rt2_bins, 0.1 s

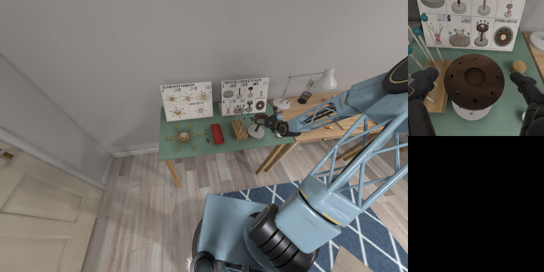R 779 -80 971, 81 25 -53, 30 -95 2, 127, tips 0 -78 176, 30 123 158, 0 72 178, -30 123 158. Base. Camera 13 217 1672, 60 11 -79, 18 -98 0

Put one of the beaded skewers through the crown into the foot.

0 128 128 133 128 128 128 52 128 128 128 128 128 129 128 126 128 128 127 128 128 128 128
